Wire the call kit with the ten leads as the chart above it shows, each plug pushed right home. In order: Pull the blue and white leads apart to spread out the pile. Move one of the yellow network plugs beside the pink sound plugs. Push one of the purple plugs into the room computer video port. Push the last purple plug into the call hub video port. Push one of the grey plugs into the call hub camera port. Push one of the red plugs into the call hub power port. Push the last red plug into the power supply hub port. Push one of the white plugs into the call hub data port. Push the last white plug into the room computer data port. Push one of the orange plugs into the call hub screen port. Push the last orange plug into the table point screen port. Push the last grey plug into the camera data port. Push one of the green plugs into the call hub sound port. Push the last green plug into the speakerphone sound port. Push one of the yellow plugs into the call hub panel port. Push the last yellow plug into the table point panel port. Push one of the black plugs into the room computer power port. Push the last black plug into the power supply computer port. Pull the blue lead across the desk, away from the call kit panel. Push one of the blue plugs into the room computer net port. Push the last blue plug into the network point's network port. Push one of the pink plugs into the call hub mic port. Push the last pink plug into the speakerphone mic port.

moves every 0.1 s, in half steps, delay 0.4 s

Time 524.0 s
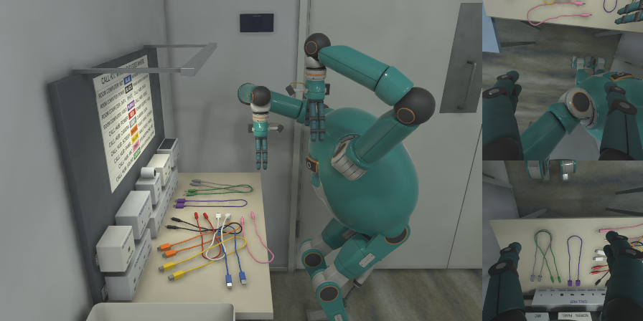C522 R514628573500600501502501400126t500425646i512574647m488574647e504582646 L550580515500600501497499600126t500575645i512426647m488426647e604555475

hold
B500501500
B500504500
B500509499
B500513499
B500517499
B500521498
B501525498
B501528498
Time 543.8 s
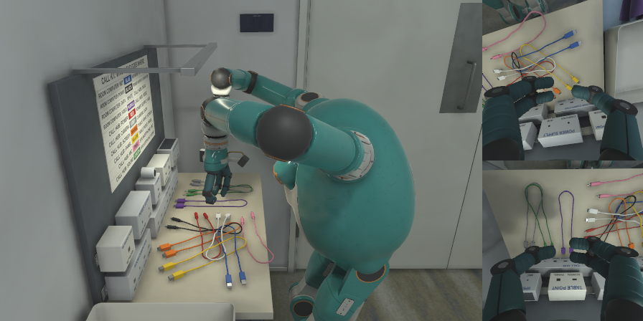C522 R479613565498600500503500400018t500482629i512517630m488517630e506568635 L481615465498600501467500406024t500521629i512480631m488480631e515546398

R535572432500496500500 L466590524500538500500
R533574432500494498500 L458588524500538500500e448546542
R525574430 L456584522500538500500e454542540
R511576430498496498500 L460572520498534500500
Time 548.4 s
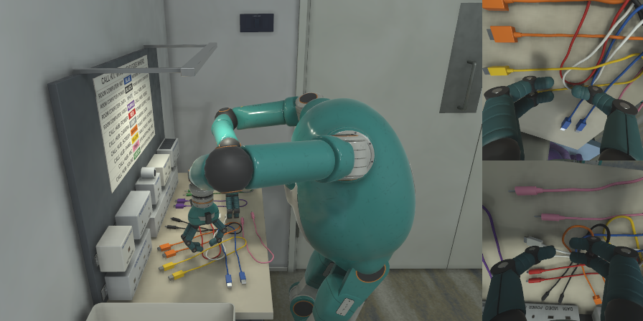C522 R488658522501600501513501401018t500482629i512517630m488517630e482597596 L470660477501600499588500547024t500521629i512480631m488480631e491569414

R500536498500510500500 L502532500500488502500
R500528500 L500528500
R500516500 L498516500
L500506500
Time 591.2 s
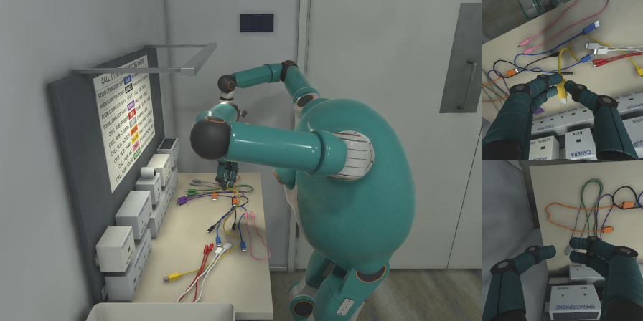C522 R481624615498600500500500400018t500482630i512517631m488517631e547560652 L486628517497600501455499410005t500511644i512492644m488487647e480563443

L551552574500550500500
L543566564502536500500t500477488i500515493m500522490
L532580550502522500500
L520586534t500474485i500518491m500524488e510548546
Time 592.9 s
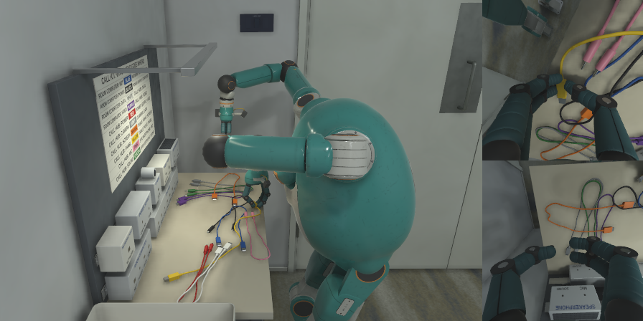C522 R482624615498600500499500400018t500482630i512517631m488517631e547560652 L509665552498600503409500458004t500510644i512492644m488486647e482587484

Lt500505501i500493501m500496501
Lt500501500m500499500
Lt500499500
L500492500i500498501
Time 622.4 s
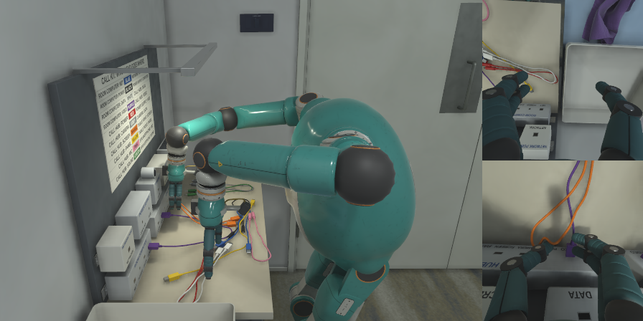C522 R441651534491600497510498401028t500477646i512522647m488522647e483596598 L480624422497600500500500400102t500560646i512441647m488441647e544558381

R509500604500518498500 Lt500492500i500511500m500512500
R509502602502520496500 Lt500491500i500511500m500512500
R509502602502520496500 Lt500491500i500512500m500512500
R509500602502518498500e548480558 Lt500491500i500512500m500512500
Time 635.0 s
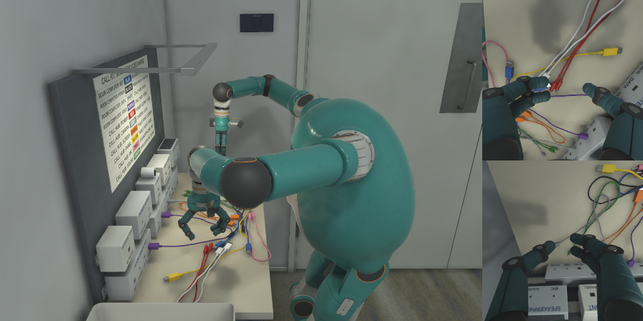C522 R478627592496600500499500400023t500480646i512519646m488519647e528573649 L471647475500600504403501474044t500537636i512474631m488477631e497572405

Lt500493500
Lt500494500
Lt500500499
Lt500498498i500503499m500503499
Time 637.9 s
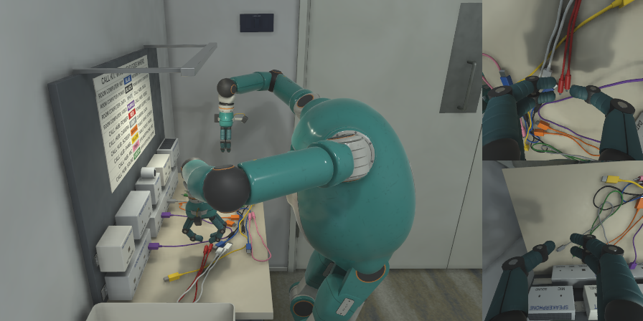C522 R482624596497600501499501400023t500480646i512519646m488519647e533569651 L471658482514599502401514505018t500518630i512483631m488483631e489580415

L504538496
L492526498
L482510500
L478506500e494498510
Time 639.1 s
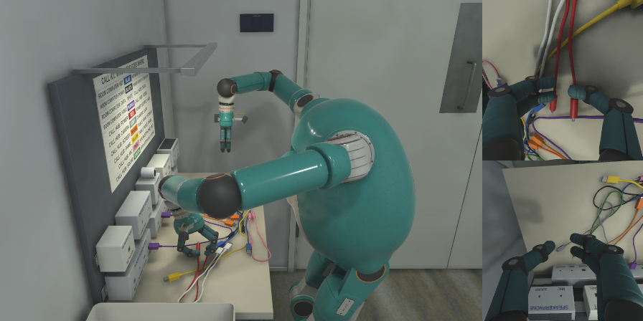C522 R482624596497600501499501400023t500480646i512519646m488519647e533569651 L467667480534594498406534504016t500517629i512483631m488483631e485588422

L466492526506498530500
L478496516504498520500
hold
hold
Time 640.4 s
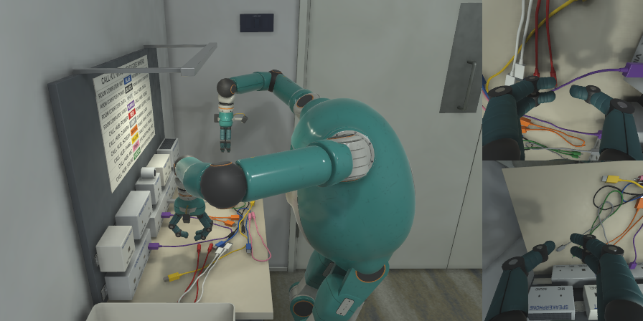C522 R482624596497600501499501400023t500480646i512519646m488519647e533569651 L459655485500600505400500502018t500518629i512483631m488483631e488578416

hold
hold
L496520502500498500500
L492538502
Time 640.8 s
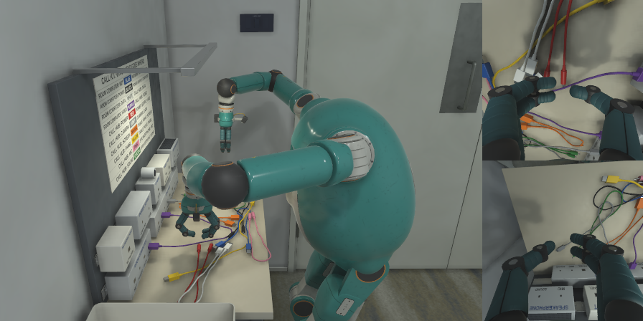C522 R482624595497600501499501400023t500480646i512519646m488519647e533569651 L464656486500600505400500493018t500518629i512483631m488483631e489579416

L490546502500498500500
L490542502500498500500
L494536502500498500500
L496530500
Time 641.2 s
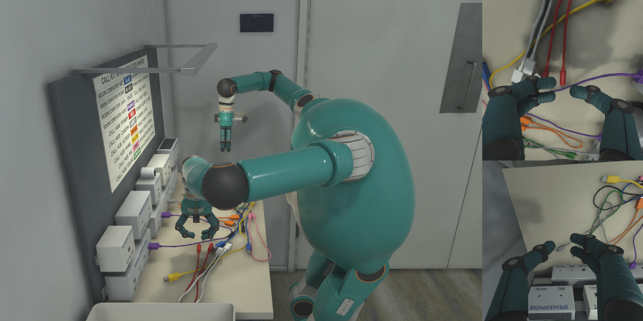C522 R482624596497600501499501400023t500480646i512519646m488519647e533569651 L464658486500600505400500492018t500518629i512483631m488483631e489579416

L494520500
L488512498
L486510500
L488512500
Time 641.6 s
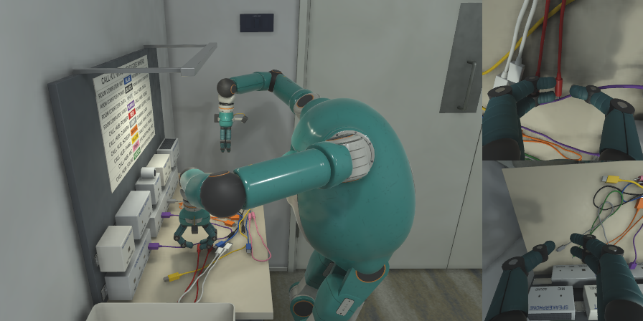C522 R482624596497600501499501400023t500480646i512519646m488519647e533569651 L462667486500600505400501491018t500518629i512483631m488483631e488585418

L492508500i500499500
hold
Li500499501
hold
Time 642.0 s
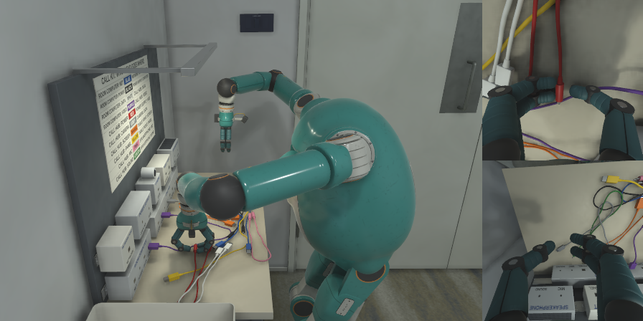C522 R482624596497600501499501400023t500480646i512519646m488519647e533569651 L459670486500600505400501491018t500518629i512483630m488483631e487587419

hold
Lt500496500i500504501m500505500
hold
Lt500496500i500504501m500505500
Lt500497500i500504501m500505500
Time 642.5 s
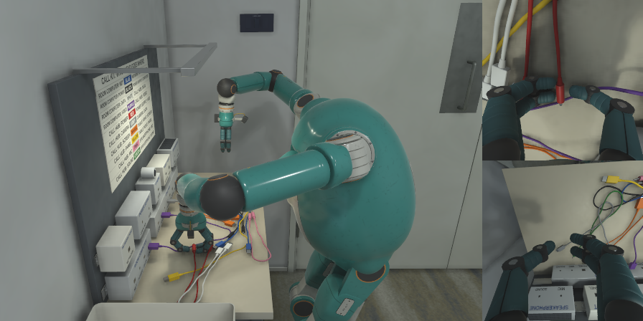C522 R482624596497600501499501400023t500480646i512519646m488519647e533569651 L459670486500600505400501491018t500518629i512483630m488483631e487587419

Lt500497500i500504501m500505500
Lt500501500i500499501m500501500
Lt500493495i500506497m500507496
Lt500485490i500512493m500513492
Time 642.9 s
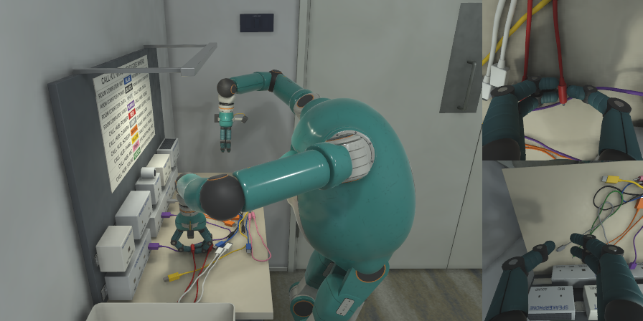C522 R482624596497600501499501400023t500480646i512519646m488519647e533569651 L459670486500600505400501491010t500514629i512487630m488488631e487587419

Lt500480486i500517491m500517489
hold
Lt500481487
Li500516491m500517490
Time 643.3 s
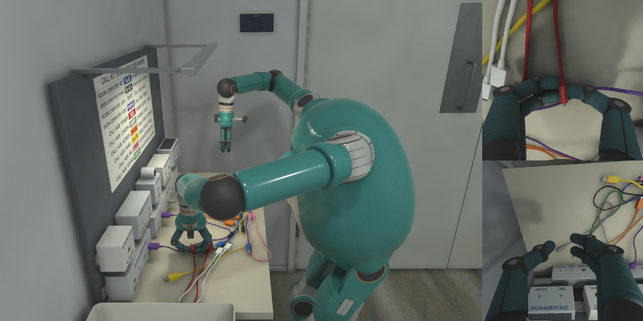C522 R482624596497600501499501400023t500480646i512519646m488519647e533569651 L459670486500600505400500491006t500513628i512489629m488490630e487587419

hold
hold
L500468500500488500500e500476496
L500436502502474500500e502458492
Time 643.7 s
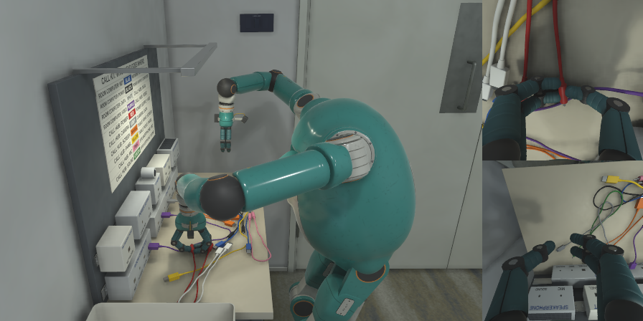C522 R482624596497600501499501400023t500480646i512519646m488519647e533569651 L459670486500600505400500491004t500511628i512490629m488491630e487587419

L498414514502460502500
L496416532502446500500
L495446564502440500500
L495480592502438500500
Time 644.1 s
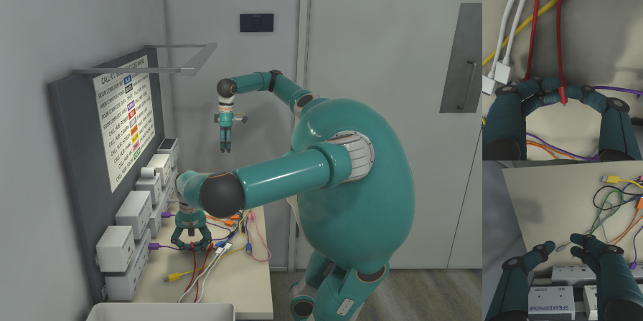C522 R482624595497600501499501400023t500480646i512519646m488519647e533569651 L458666486500600505401500485004t500511628i512490630m488491630e487586419

L497496608502438502500e465502592
L497498608502438502500e471500596
L491500604504438502500e477504600
L479502600502438502500e483508602
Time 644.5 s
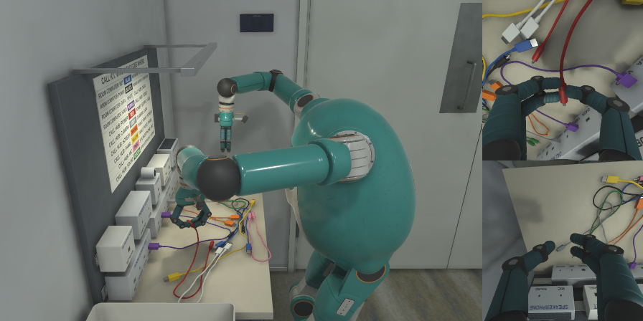C522 R482624595497600501499501400023t500480646i512519646m488519647e533569651 L458652496497600505414500448004t500511628i512490630m488491630e485578422

L455500590502438504500e489508602
L437504581502440504500
L431518565502452504500
L436534551502466502500
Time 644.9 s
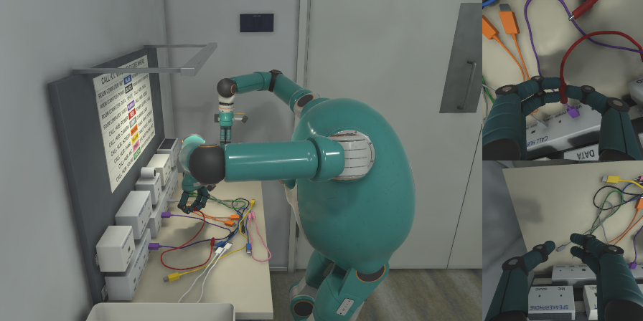C522 R482624596497600501499501400023t500480646i512519646m488519647e533569651 L456651519493600504447500415004t500511628i512490630m488491630e479579443

L454548528500482502500
L474552510
L490534500
hold
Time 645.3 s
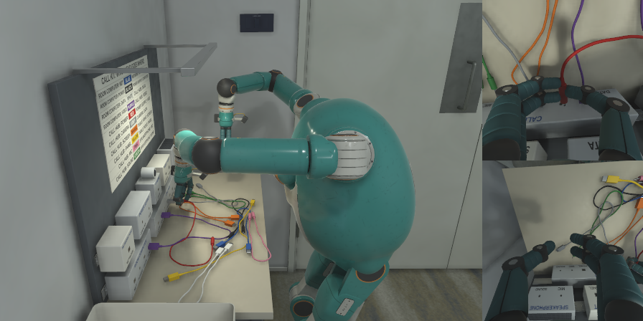C522 R482624596497600501499501400023t500480646i512519646m488519647e533569651 L443654535491600501483499401004t500511628i512490630m488491630e478582465

L500502500502500502500
hold
hold
hold
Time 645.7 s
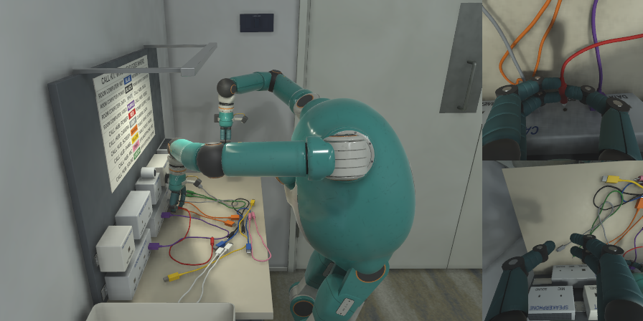C522 R482624596497600501499501400023t500480646i512519646m488519647e533569651 L438662537490600500488499401004t500511628i512490630m488491630e479589474

hold
L492500500
L484502498498500498500
L484502498
L484502500
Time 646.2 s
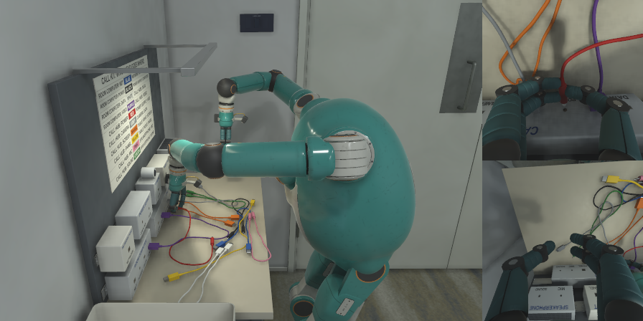C522 R482624596497600501499501400023t500480646i512519646m488519647e533569651 L438662537489599501488500401004t500511628i512490630m488491630e479589473

L486500500
L488498500
Lt500480486i500517490m500518489
hold
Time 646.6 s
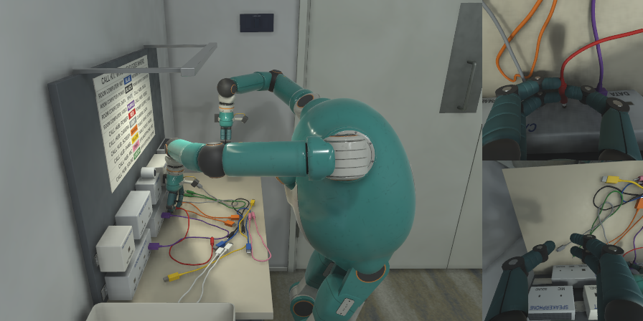C522 R482624596497600501499501400023t500480646i512519646m488519647e533569651 L435662537490600500488499401004t500511628i512490630m488491630e480589475

hold
L486498500
L480500498
L476500498
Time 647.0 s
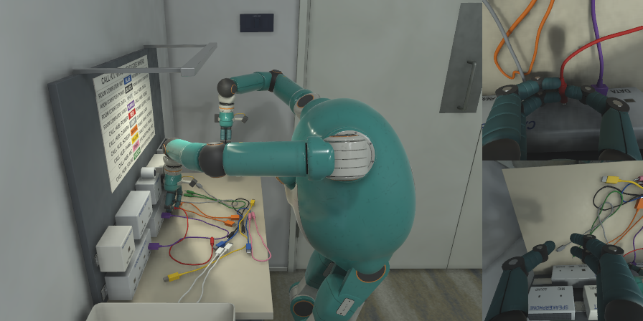C522 R482624595497600501499501400023t500480646i512519646m488519647e533569651 L434662537491600500488499401003t500511629i512490630m488491631e480590476

L474500498
hold
hold
hold
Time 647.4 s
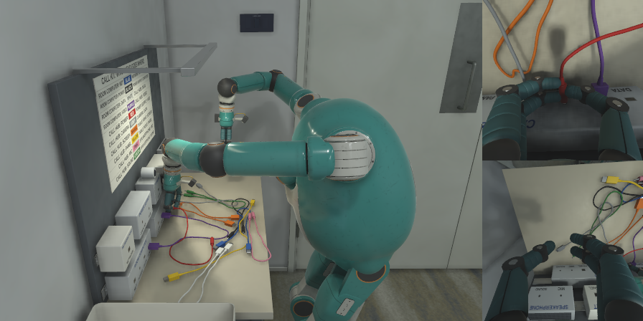C522 R482624595497600501499501400023t500480646i512519646m488519647e533569651 L434662537491600500488499401003t500511629i512490631m488491631e480590477

L492500500
L500500500
L502500500
hold
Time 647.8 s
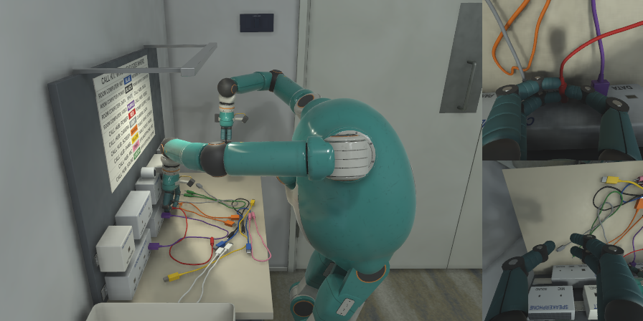C522 R482624595497600501499501400023t500480646i512519646m488519647e533569651 L433662537491600500488499401003t500511629i512490630m488491631e481590478

hold
Lt500480485m500518488
Lt500485489i500513492m500513491
Lt500495496i500503497m500503496
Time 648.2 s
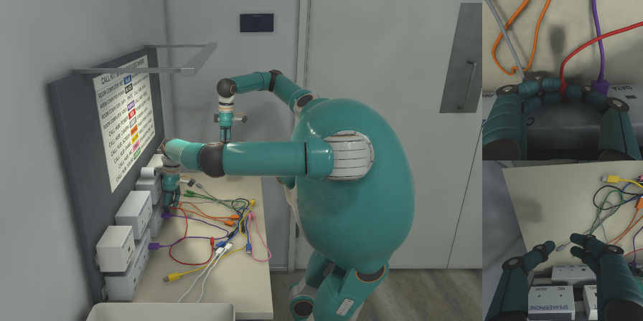C522 R481624596497600501499501400023t500480646i512519646m488519647e533569651 L433662537490600500488499401003t500511629i512490630m488491631e480590477

Lt500503500i500496500m500495499
Lt500504500i500495500m500494499
Lt500504500m500494500
Lt500504501m500494501
Lt500504501m500493502
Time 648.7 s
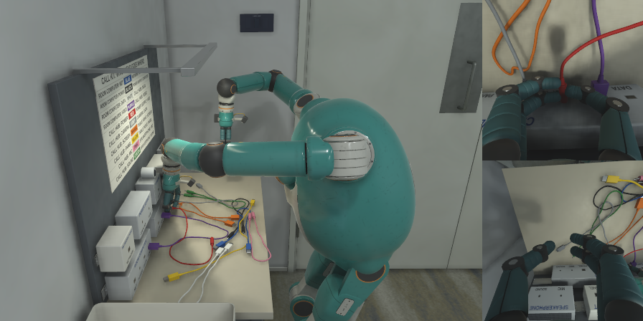C522 R482624596497600501499501400023t500480646i512519646m488519647e533569651 L433662537490600500488499401004t500512629i512490630m488491631e480590477

Lt500505502m500493503
Lm500492503
Li500501500m500492504
Lt500505502m500491504
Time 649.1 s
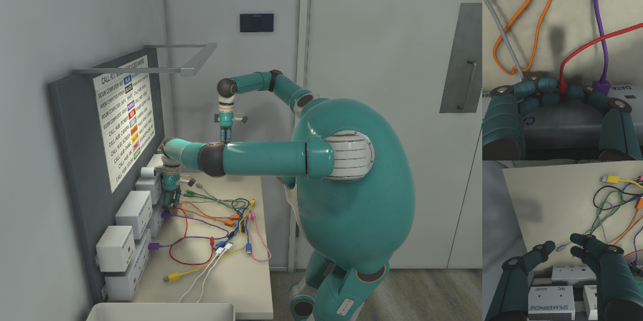C522 R482624596497600501499501400023t500480646i512519646m488519647e533569651 L433662537490600500489499401009t500513628i512485630m488489628e480590477

Lt500505503m500491504
L502498500t500508503i500498500m500488504
L518476498t500509503m500487504e494476482
L538454494500504500500m500489503e490460462
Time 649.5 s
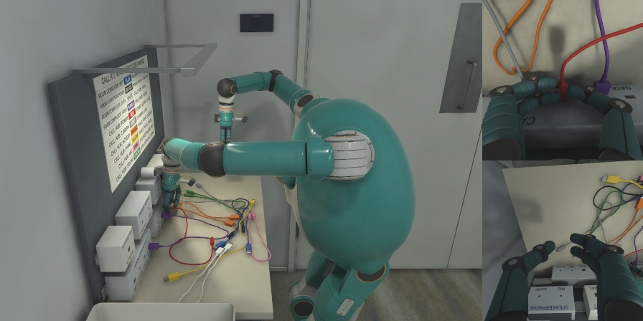C522 R482624596497600501499501400023t500480646i512519646m488519647e533569651 L433662537490600500489499401011t500514628i512485630m488488629e480590477

L552444474500520500500t500501499m500500499e485454434
L562452451500536498500t500496498i500499500m500506498
L563470433498552496500
L559482426498562496500
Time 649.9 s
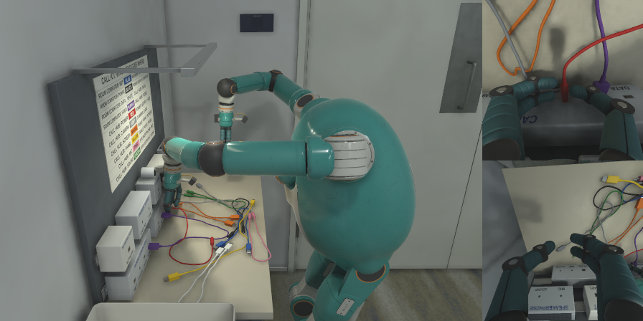C522 R482624596497600501499501400023t500480646i512519646m488519647e533569651 L435660537490600500488499401021t500520631i512484630m488479632e480588476

L559494422498566496500m500502499
L559498422498568496500
L559500422498568494500
L559506422498568496500e521492416
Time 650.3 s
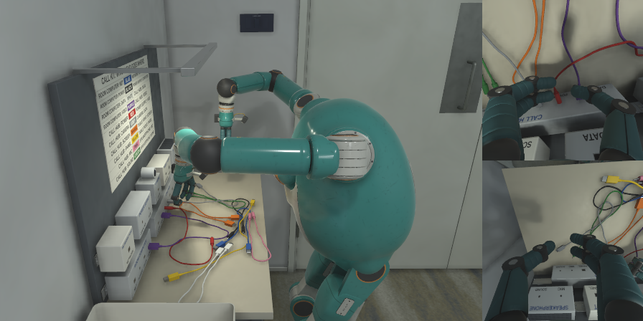C522 R482624596497600501499501400023t500480646i512519646m488519647e533569651 L447650529491600502465499406020t500519629i512483631m488481631e477579458

L555526428496566496500e523500428
L549546436496564496500e522516442
L540550446498558498500e520520452
L534546456498548498500
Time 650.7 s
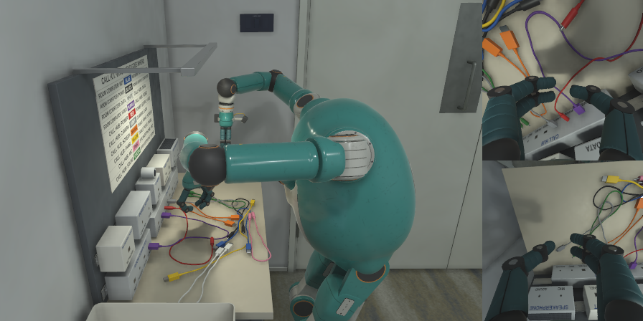C522 R482624596497600501499501400023t500480646i512519646m488519647e533569651 L460649512495600505425500434019t500518629i512483631m488483631e480578438

L518524474498528500500
hold
hold
hold
